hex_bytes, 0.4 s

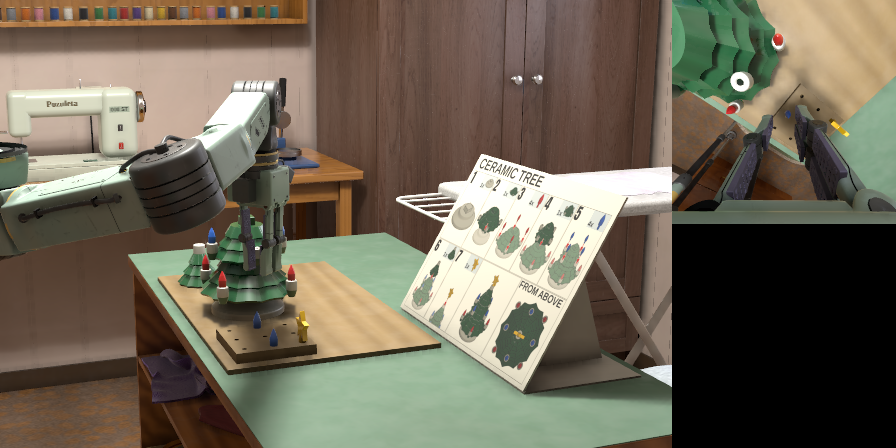R -120 406 1576, 0 100 0, 85 0 -53, 28. Base. Camera 535, 0 22 98, 100 0 0

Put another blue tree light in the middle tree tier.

72A8519ED7F87F0731C45800800800
